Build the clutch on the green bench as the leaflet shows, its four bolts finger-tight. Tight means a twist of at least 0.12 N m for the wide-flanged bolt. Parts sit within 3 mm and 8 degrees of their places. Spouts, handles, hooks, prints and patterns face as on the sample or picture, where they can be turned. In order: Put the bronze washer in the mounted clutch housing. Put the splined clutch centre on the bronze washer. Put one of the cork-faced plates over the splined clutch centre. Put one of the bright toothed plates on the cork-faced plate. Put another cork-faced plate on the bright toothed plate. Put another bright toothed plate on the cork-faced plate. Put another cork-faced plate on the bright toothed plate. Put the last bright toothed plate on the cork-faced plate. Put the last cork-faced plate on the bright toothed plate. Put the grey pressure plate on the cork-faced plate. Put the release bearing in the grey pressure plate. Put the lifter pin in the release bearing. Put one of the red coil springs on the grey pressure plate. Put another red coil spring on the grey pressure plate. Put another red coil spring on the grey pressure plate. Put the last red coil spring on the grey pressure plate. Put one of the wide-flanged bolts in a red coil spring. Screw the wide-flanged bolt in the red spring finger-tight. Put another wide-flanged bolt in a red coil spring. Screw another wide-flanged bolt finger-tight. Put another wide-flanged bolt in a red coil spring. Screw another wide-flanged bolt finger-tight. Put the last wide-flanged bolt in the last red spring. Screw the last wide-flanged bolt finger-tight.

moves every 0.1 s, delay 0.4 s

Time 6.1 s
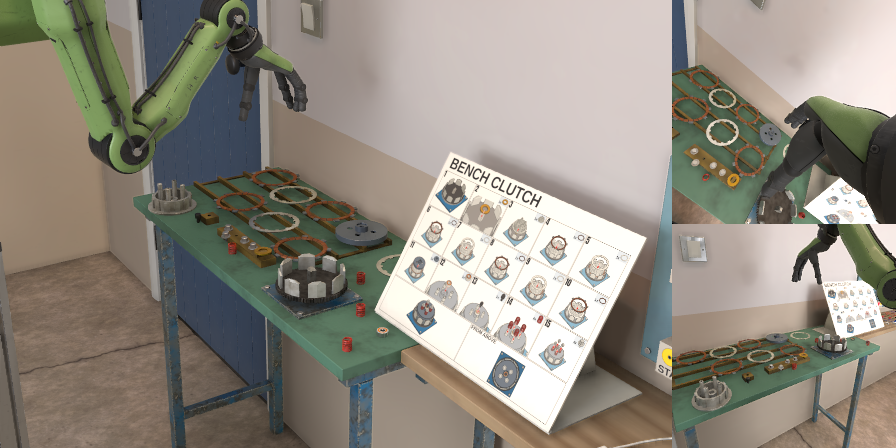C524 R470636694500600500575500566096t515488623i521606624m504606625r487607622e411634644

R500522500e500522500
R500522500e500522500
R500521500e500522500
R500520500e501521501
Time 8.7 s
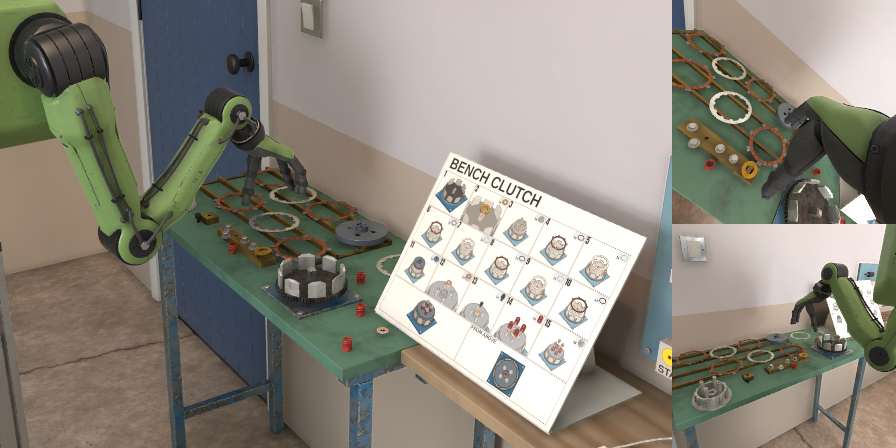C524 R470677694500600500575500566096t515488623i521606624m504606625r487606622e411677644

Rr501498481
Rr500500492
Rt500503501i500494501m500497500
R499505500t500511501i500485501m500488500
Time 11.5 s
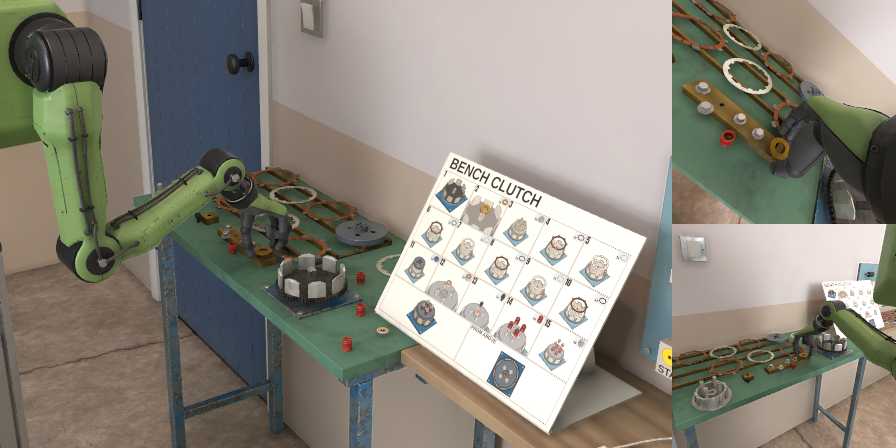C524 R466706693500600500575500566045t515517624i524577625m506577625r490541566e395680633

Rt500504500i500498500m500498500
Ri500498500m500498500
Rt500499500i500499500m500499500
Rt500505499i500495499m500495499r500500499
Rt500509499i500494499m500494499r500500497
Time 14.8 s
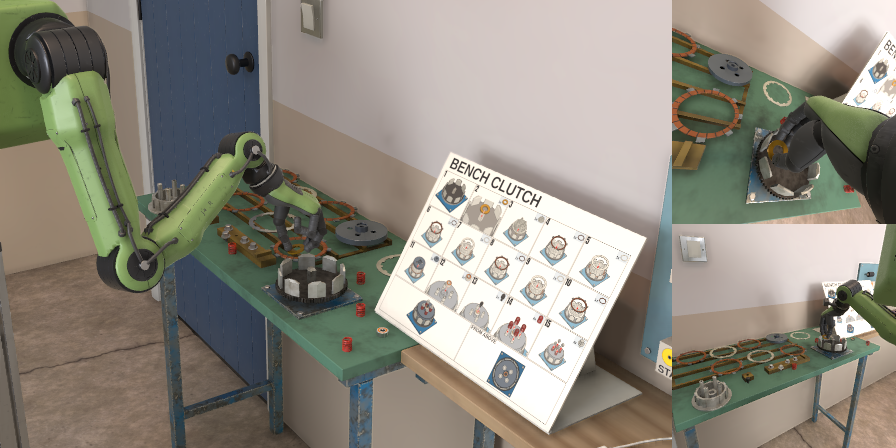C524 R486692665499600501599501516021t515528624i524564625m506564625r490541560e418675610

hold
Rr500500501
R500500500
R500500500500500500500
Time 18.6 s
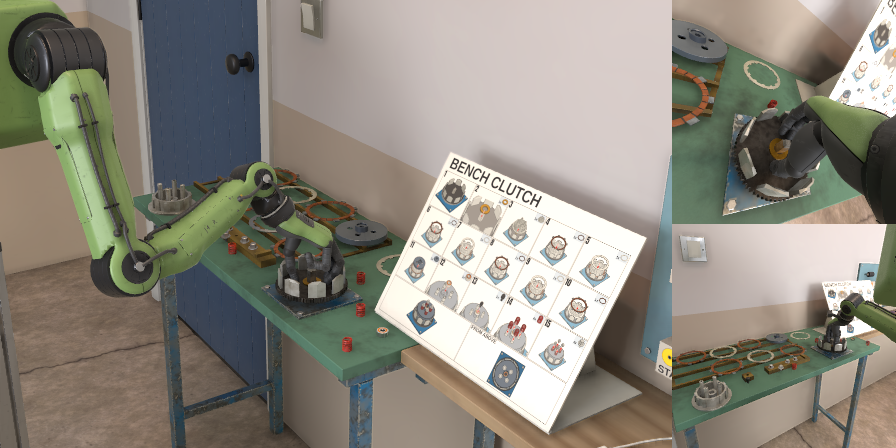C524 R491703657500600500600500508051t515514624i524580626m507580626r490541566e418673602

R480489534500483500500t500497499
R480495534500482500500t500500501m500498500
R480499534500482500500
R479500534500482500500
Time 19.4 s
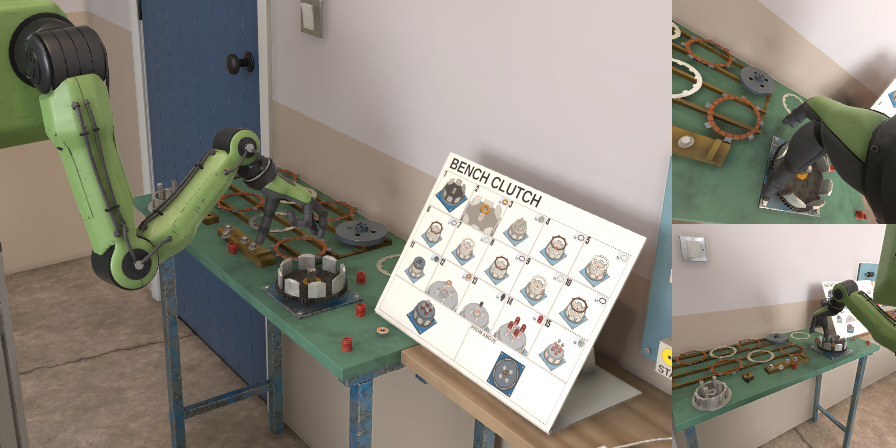C524 R479691677500600500592500540096t515487622i523602626m507607625r490541566e413678619

R486500524500488500500
R491500515501492500500
R495500507
hold
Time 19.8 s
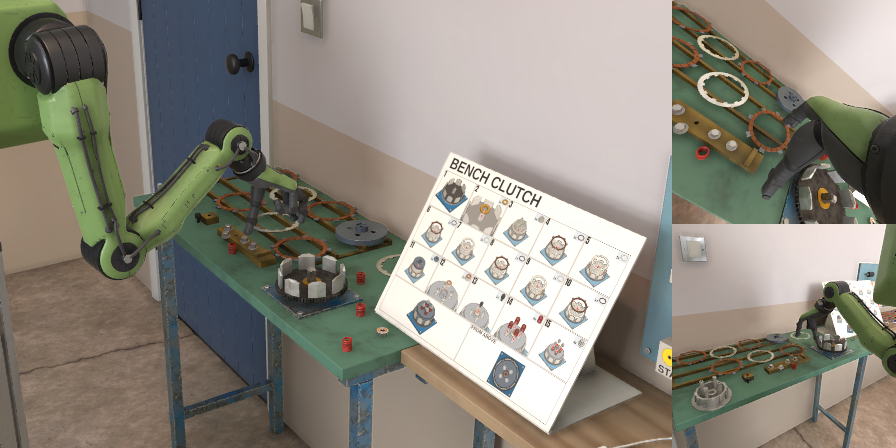C524 R471691691499600500579501562096t515488623i523601626m507606625r490541566e406679634

R499500500500500500500
R500500500
hold
B500500506
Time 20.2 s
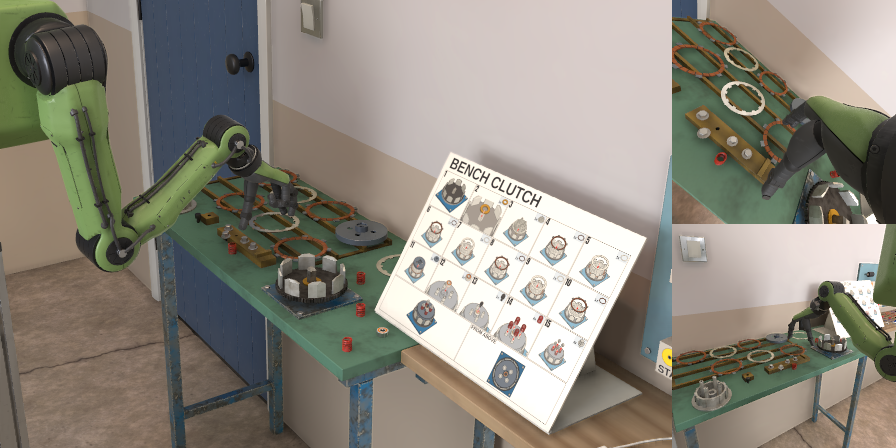C524 R467691697500600500572500569096t515488623i523601626m507606625r490541566e402679641

B501500517
B502500530
R500500501 B503500541
B504500552
R499500501 B504500561
B505500569
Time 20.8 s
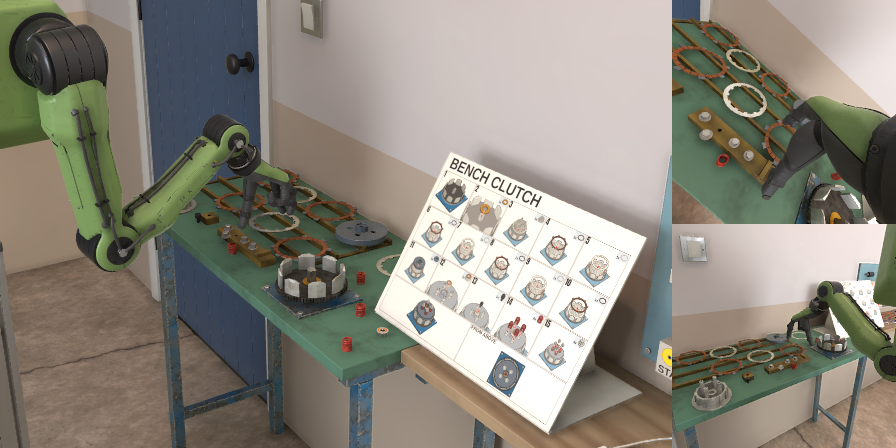C524 R467691699500600500571500571096t515488623i523601626m507606625r490541566e402679642

R499500501 B505500574
B506500577
R500500501500499500500 B506500579
B506500580
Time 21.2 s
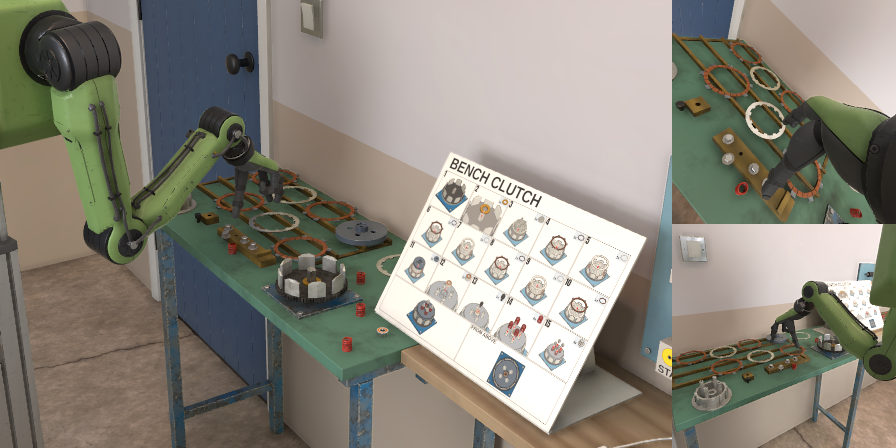C524 R460691715499600500560500580096t515488623i523601626m507606625r490541566e404679650

R499500500500500500500 B505500578
B505500574
B505500568
R500500500 B504500560
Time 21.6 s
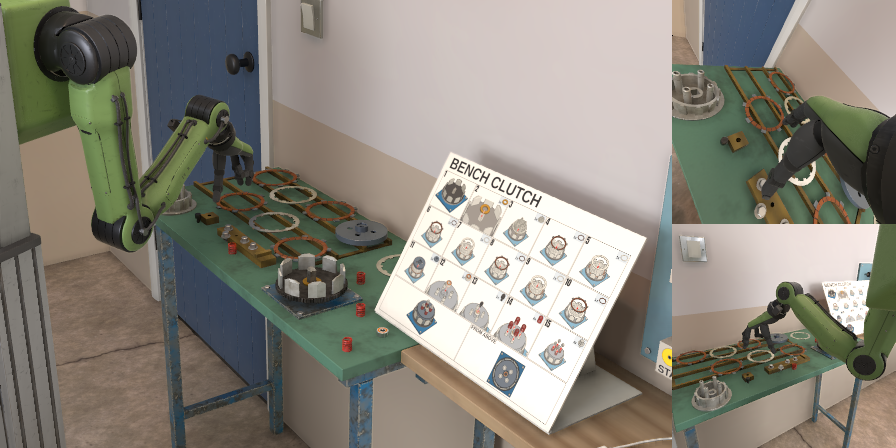C524 R444691739499600500540500592096t515488623i523601626m507606625r490541566e404679662

B503500551
B503500541
B503500529
R501500500 B502500516
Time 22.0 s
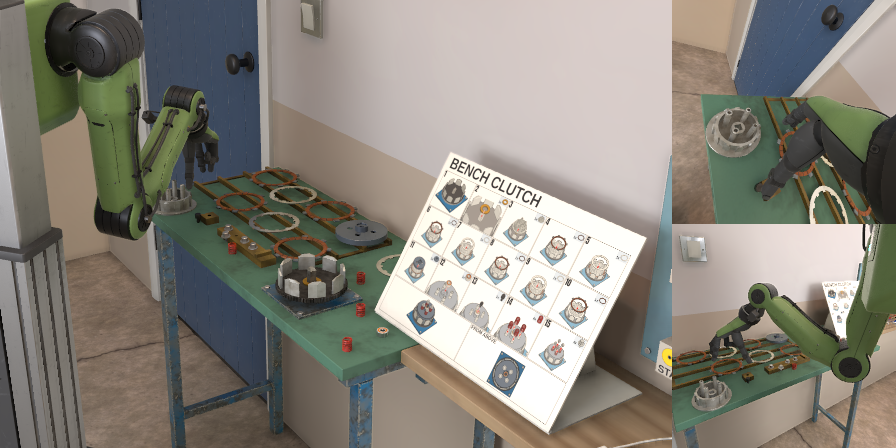C524 R424691757499600500519500598096t515488623i523601626m507606625r490541566e402679674

hold
R501499499
hold
hold
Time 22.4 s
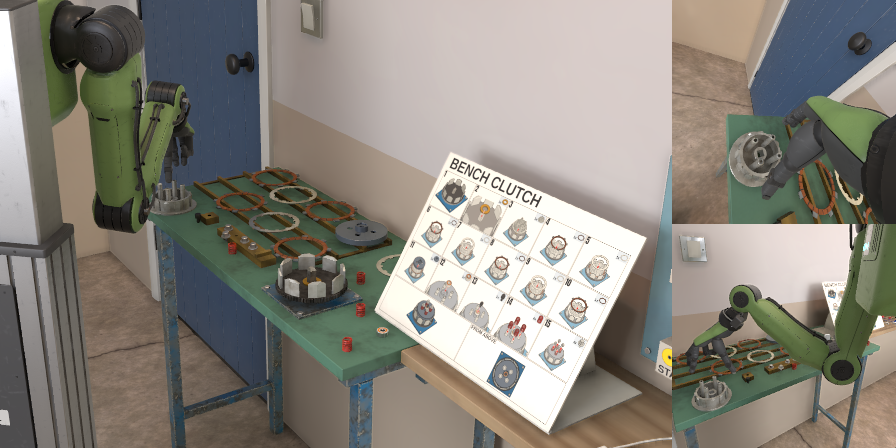C524 R411691766500600500507500600096t515488623i523601626m507606625r490541566e399679680

hold
R499505500
R498511500500499500500
R497521501
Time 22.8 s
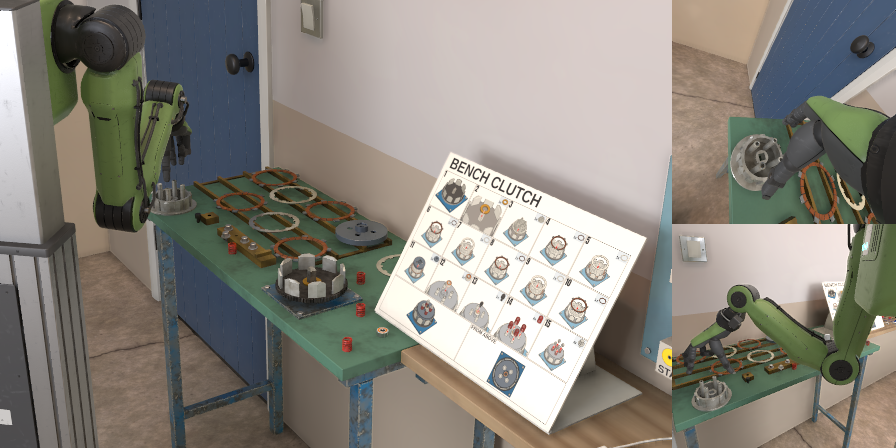C524 R410690766500600500506500600096t515488623i523601626m507606625r490541566e400679681

R496528501
R497527501
R499522500
R500516500
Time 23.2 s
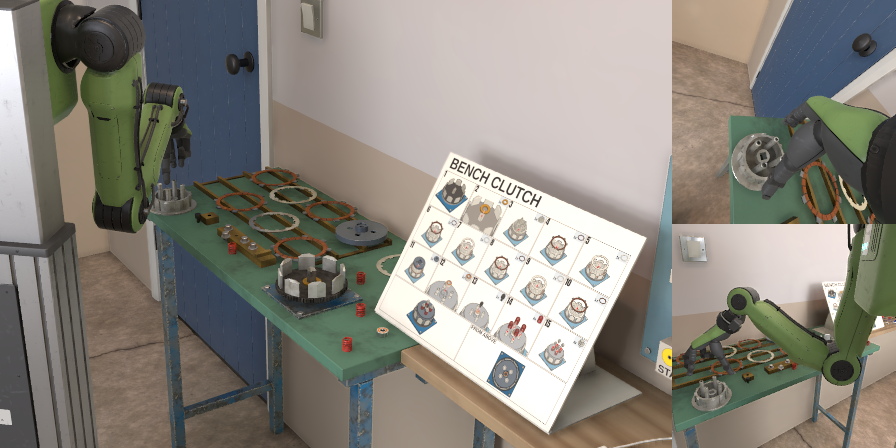C524 R410693766500600500505500600096t515488623i523601626m507606625r490541566e399679680

R500511500
R500505500
hold
hold
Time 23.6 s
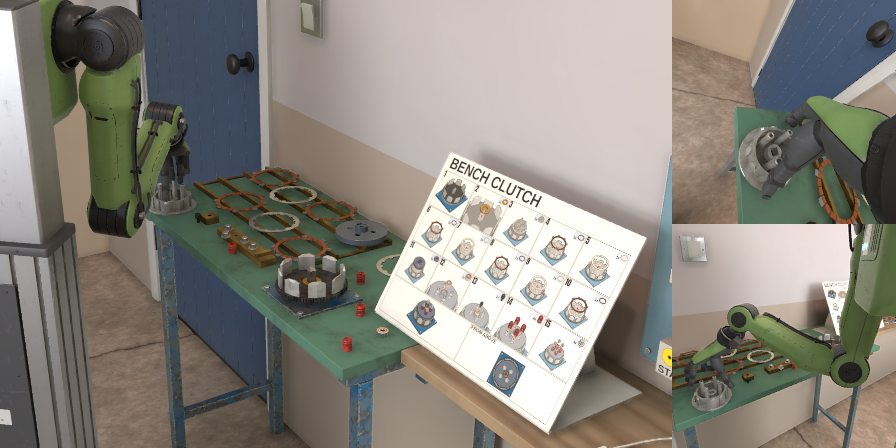C524 R409703767500600500505500600096t515488623i523601626m507606625r490541566e398680675

hold
Rt500512502i500494500m500491500
Rt500515502i500491500m500487500
Ri500491499m500488500
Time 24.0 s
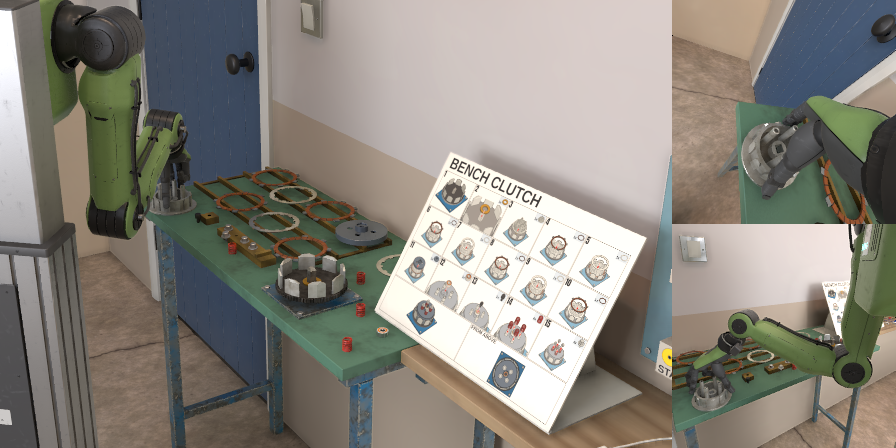C524 R409706767500600500505500600096t515488623i523601626m507606625r490541566e398680674

Rt500499501i500503499m500499500
Rt500510502i499498501m500492500r500500498
Rt500525502i499490502m500485500r500500497
Rt501537501i499483502m500481499r500500497
Ri499486502m500480500r500500497
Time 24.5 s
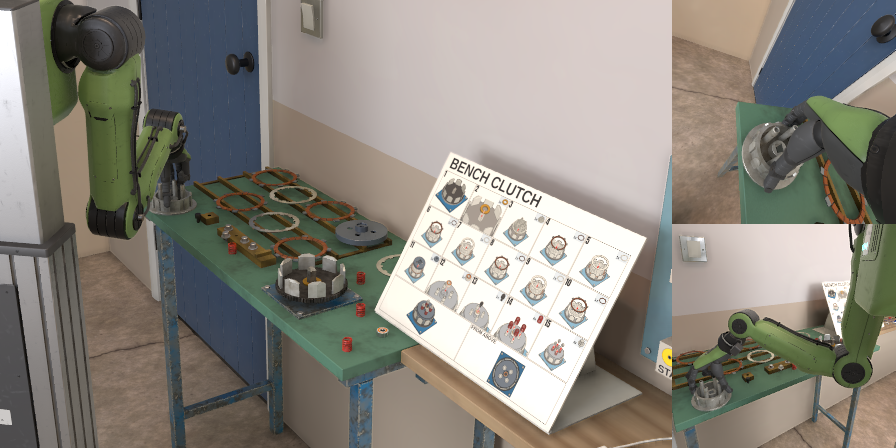C524 R409706767500600500505500600086t515496625i524595625m506599625r490541566e398680674

Rt501536499i499485501m500478499r500500497
Rr500500497
Rr500500497
Rt500536499r500501497
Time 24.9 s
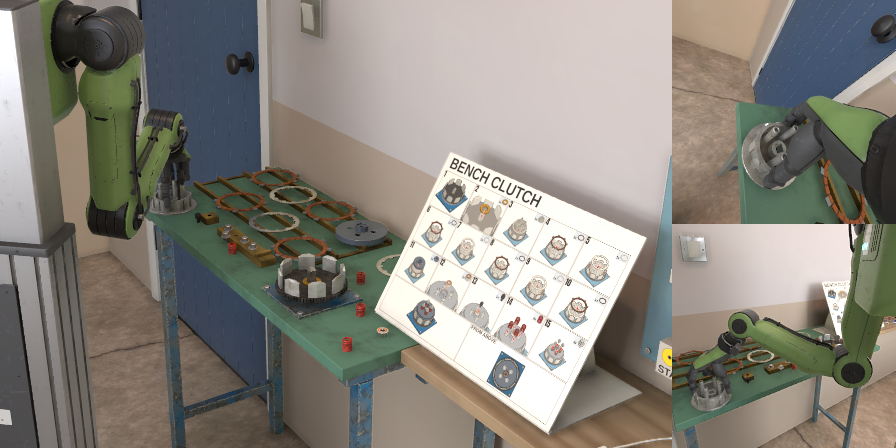C524 R409706767500600500505500600083t515498626i524594626m506598625r490541564e398680674

hold
R500499500r500501498
R500496500
R500491500
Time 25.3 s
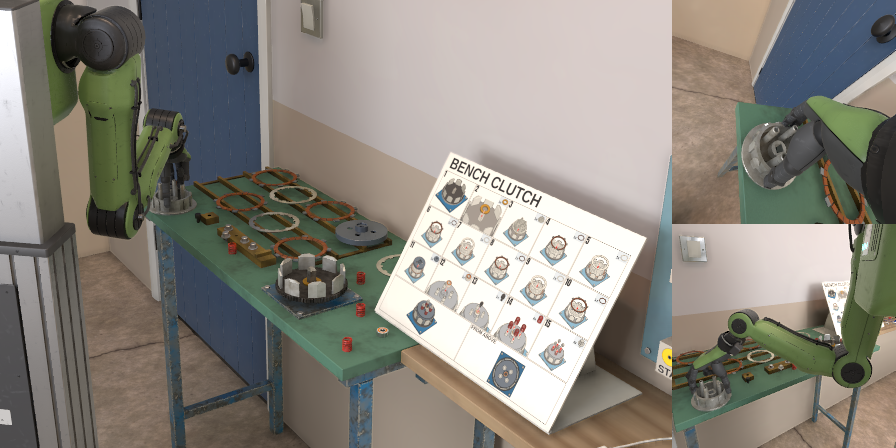C524 R409706767500600500505500600083t516498626i524594626m506598625r490541560e398680674

R500485501r500501499
R502477500
R506468497500502500500
R515465494500506500500
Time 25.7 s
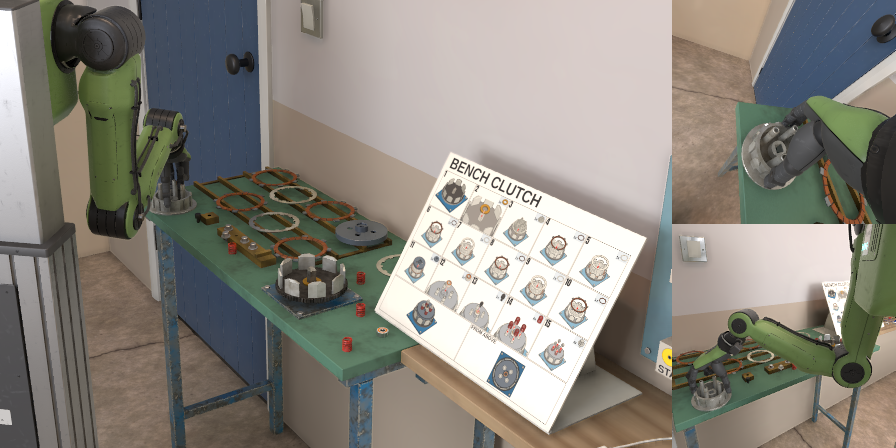C524 R409706767500600499505501600083t515498626i524594626m506598625r490542557e398680674

R525469489500511500500
R531478485500515500500
R533485485500517500500
R533492485500517500500
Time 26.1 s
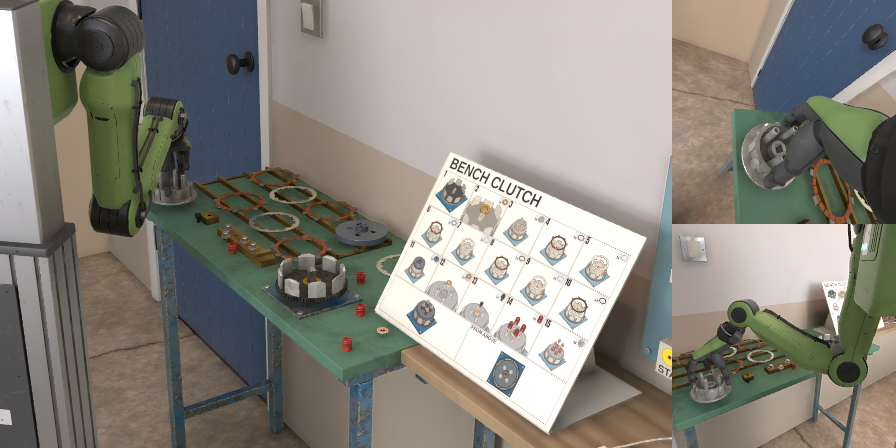C524 R410698766500600499506501600082t515498626i524593626m506598625r490543556e399679677

R532496485499517500500
R532498485499517500500
R531498485500517500500
R531498486500517500500
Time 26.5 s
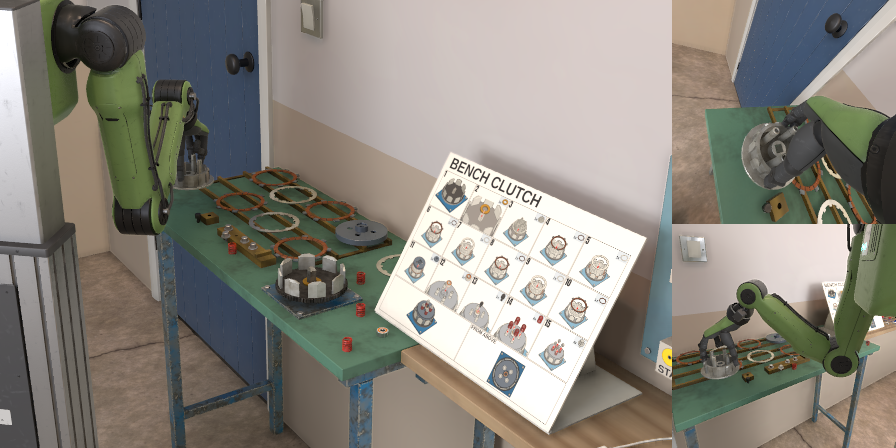C524 R422688761499600500526500597082t515498626i524593626m506598625r490543556e411679677

R529498486500517500500
R528498486500516500500
R527498487500516499500
R527498488500517500500
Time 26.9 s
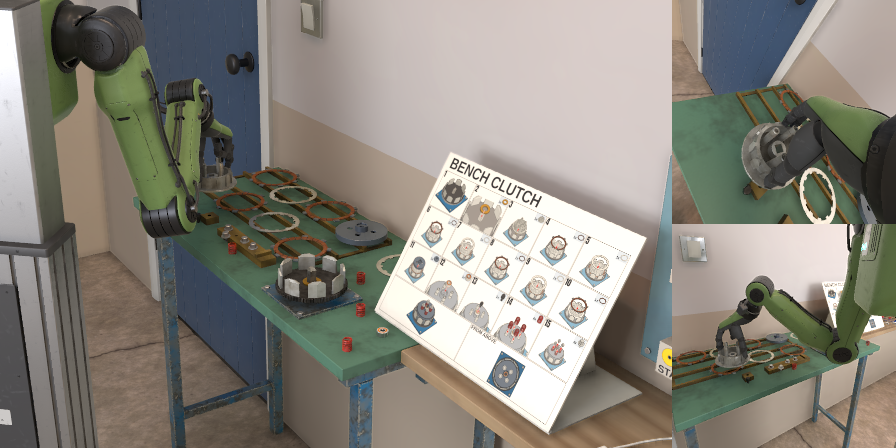C524 R435687755499600499549501587082t515498626i524593626m506598625r490543556e425678671

R525498488500517500500
R521498490500515500500
R515498492499511500500t500535499
R509498495499506500500
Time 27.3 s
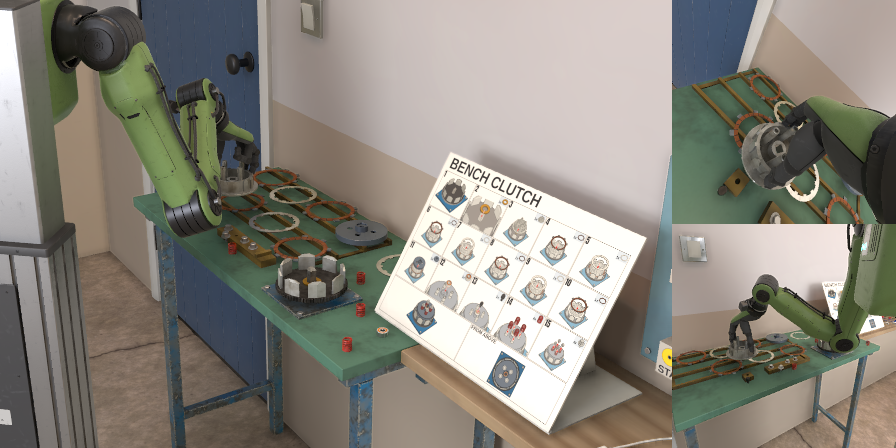C524 R447687749499600500569501573082t515498626i524593626m506598625r490543556e437674666

hold
hold
R499498500500500500500
hold
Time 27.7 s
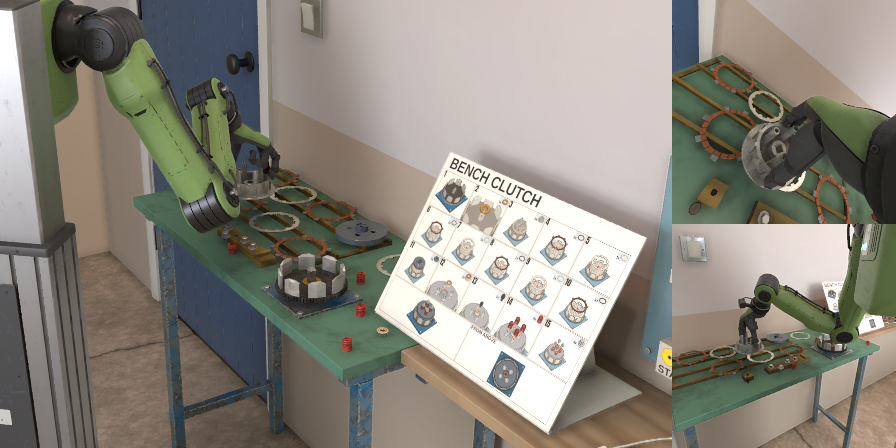C524 R456688745499600500583501556082t515498626i524593626m506598625r490543556e444670664

B500500498
B500500489
B500500477
R500498499 B500500463
